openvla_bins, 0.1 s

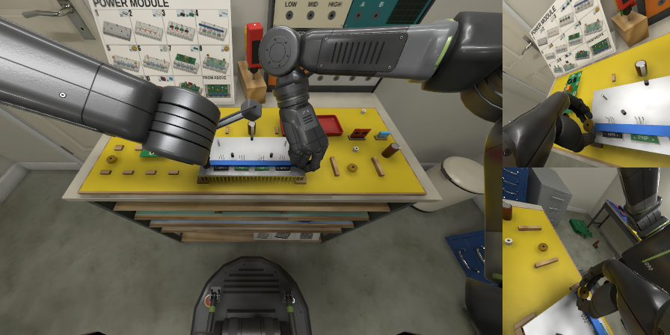R 121 -22 407, 0 54 84, 50 73 -47, 20, tips 15 29 125, 24 63 126, 6 64 125, -10 40 66, -22 39 59. L -117 -21 408, -1 54 84, 51 73 -46, 21, tips 15 -29 124, 24 -65 125, 7 -65 125, -10 -40 66, -21 -39 60. Base. Head 0 45. Camera 410, 0 -54 -84

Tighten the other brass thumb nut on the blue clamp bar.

128 128 127 129 148 160 12 128 128 128 128 128 128 128 129 128 128 128 128 128 128 128 128 128 128 128 148 160 41 128 129 128 128 129 128 128 126 128 128 128 128 128 128 128 128 128 128 128 128
